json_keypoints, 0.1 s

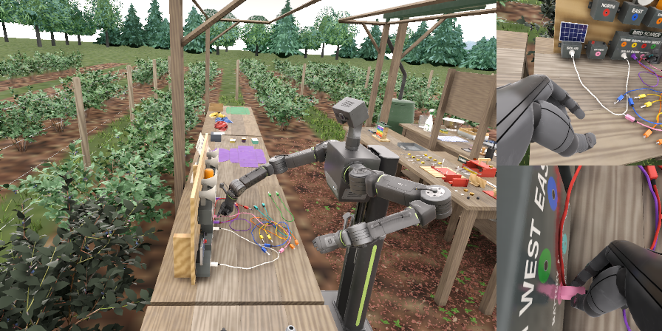R 684 -128 850, 65 40 -65, -22 -72 -66, 0, tips 5 31 103, 14 48 107, 5 38 53, -8 36 47, -19 35 43. L 268 377 1021, -5 -75 -66, -98 -9 18, 12, tips 12 -22 104, 13 -56 105, 5 -37 62, -8 -34 55, -18 -32 50. Base. Camera 653 1443 1739, -7 -93 -35, -100 6 5
{"right": {"points": [606.5, -176.0, 928.3, 686.2, -121.1, 856.7, 681.9, -135.5, 843.6], "thumb": [5.1, 30.7, 103.4], "index": [13.6, 47.7, 106.5], "middle": [5.3, 37.9, 52.8], "ring": [-8.3, 35.6, 47.2], "little": [-18.6, 34.8, 43.1]}, "left": {"points": [274.3, 466.9, 1100.1, 252.3, 375.4, 1024.0, 283.6, 378.2, 1018.3], "thumb": [12.1, -22.1, 104.4], "index": [12.8, -56.5, 105.3], "middle": [5.0, -36.8, 61.9], "ring": [-8.0, -34.0, 55.3], "little": [-17.6, -32.3, 50.2]}, "base": [0.0, 0.0, 0.000]}

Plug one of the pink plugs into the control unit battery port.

{"right": {"points": [612.1, -170.4, 929.6, 692.9, -119.7, 856.0, 688.4, -135.0, 843.4], "thumb": [19.1, 59.0, 90.2], "index": [19.7, 16.4, 89.1], "middle": [5.3, 37.9, 52.6], "ring": [-8.4, 35.7, 47.4], "little": [-18.3, 34.8, 43.1]}, "left": {"points": [275.5, 466.9, 1099.9, 253.2, 375.3, 1023.8, 284.9, 378.2, 1018.0], "thumb": [11.9, -22.0, 104.5], "index": [12.7, -56.1, 105.2], "middle": [4.7, -37.0, 61.4], "little": [-17.4, -32.3, 50.4]}}
